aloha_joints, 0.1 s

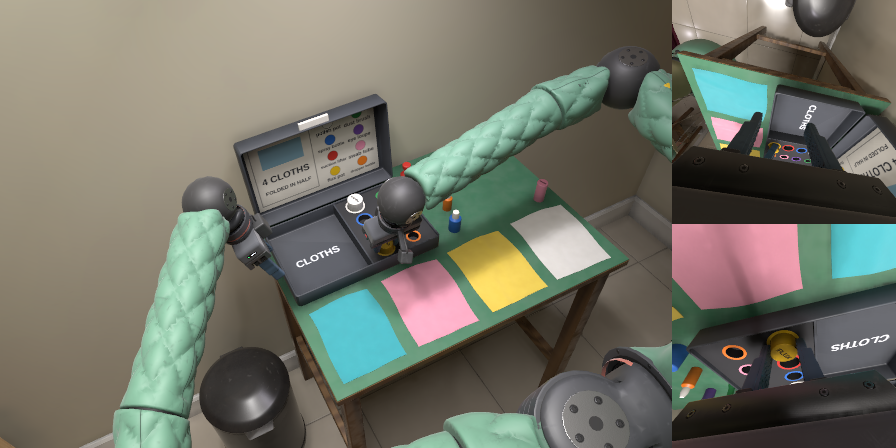R joints 100 -1 -98 102 77 -82 98, 620 304 54, 34 4 -94, -13 99 0, 34. L joints 103 91 -92 114 112 -90 -57, 579 553 155, 4 -34 -94, 99 12 0, 59. Torso joints 465. Camera -104 559 959, 66 -14 -73, -30 -95 -9
[1.805, 1.582, -1.597, 1.994, 1.946, -1.571, -1.002, 0.54, 1.739, -0.010, -1.718, 1.786, 1.345, -1.426, 1.702, 0.31, 0.465]

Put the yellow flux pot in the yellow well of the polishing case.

[1.805, 1.582, -1.597, 1.994, 1.946, -1.571, -1.002, 0.54, 1.738, -0.010, -1.718, 1.784, 1.345, -1.426, 1.701, 0.42, 0.465]
